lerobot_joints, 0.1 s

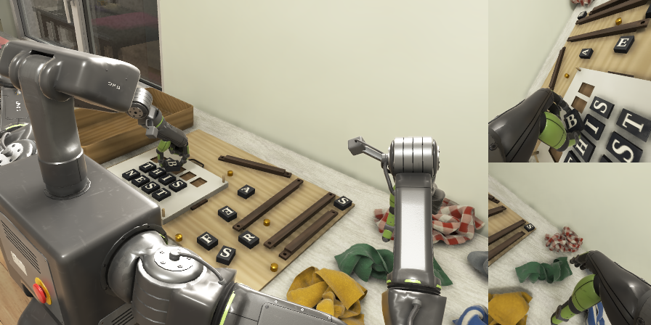R joints 77 69 -42 103 -105 93 -154, 481 -387 219, 0 0 -100, 100 0 0, 96, tips 15 -12 123, 21 106 124, 4 106 125, -13 107 122, -28 104 102. L joints 117 68 -119 119 78 -56 25, 455 272 72, -3 15 -99, -88 46 10, 24, tips 15 -20 124, 15 -72 125, 7 -45 62, -10 -42 56, -22 -42 51. Torso joints 300. Base. Camera -211 -552 724, 66 54 -52, 66 -75 5
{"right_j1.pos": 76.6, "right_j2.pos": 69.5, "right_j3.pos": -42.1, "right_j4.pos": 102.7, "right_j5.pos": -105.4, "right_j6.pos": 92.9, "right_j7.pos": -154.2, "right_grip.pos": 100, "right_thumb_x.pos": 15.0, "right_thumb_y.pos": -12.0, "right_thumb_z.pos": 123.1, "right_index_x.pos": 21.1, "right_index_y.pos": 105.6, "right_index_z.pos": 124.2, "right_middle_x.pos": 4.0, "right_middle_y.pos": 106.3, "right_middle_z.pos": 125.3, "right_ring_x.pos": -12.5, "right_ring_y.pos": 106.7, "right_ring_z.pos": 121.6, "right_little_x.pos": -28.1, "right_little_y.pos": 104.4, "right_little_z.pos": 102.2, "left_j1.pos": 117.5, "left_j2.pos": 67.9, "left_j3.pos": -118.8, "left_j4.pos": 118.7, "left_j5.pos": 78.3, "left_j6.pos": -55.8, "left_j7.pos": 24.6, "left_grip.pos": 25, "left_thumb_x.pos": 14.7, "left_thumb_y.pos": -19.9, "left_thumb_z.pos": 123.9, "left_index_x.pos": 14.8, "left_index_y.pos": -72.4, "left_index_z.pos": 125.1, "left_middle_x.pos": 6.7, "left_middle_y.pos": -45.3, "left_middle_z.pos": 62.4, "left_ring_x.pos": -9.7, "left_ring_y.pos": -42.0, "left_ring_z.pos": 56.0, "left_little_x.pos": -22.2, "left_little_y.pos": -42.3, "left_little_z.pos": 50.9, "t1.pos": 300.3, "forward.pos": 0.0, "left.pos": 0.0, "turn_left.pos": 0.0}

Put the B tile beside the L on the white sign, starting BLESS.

{"right_j1.pos": 76.5, "right_j2.pos": 69.5, "right_j3.pos": -42.1, "right_j4.pos": 102.7, "right_j5.pos": -105.4, "right_j6.pos": 92.8, "right_j7.pos": -154.2, "right_grip.pos": 100, "right_thumb_x.pos": 14.9, "right_thumb_y.pos": -12.0, "right_thumb_z.pos": 123.1, "right_index_x.pos": 21.1, "right_index_y.pos": 105.6, "right_index_z.pos": 124.3, "right_middle_x.pos": 3.9, "right_middle_y.pos": 106.3, "right_middle_z.pos": 125.3, "right_ring_x.pos": -12.6, "right_ring_y.pos": 106.7, "right_ring_z.pos": 121.6, "right_little_x.pos": -28.2, "right_little_y.pos": 104.3, "right_little_z.pos": 102.2, "left_j1.pos": 119.0, "left_j2.pos": 69.5, "left_j3.pos": -120.6, "left_j4.pos": 115.8, "left_j5.pos": 75.9, "left_j6.pos": -58.7, "left_j7.pos": 29.6, "left_grip.pos": 9, "left_thumb_x.pos": 15.4, "left_thumb_y.pos": -33.9, "left_thumb_z.pos": 121.1, "left_index_x.pos": 16.5, "left_index_y.pos": -58.5, "left_index_z.pos": 122.2, "left_middle_x.pos": 6.7, "left_middle_y.pos": -45.0, "left_middle_z.pos": 62.6, "left_ring_x.pos": -9.8, "left_ring_y.pos": -42.2, "left_ring_z.pos": 55.9, "left_little_x.pos": -21.7, "left_little_y.pos": -41.9, "left_little_z.pos": 51.2, "t1.pos": 300.9, "forward.pos": -0.1, "left.pos": -0.1, "turn_left.pos": 0.0}
